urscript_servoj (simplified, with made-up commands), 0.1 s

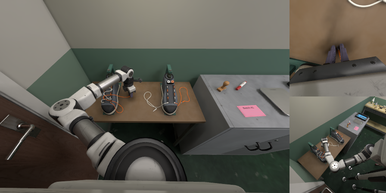R joints -63 86 96 99 95 85 21, 745 121 13, 1 1 -100, -84 -54 -1, 15. Torso joints 618. Base. Camera 246 1 604, 63 1 -77, 1 -100 0
servoj([-1.0985, 1.5039, 1.6702, 1.7272, 1.6627, 1.4814, 0.3606])
rq_move(221)
set_torso([0.618])
set_base([0.000, 0.000, 0.0000])

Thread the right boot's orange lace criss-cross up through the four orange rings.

servoj([-1.1158, 1.5050, 1.6716, 1.7359, 1.6627, 1.4801, 0.3697])
rq_move(209)
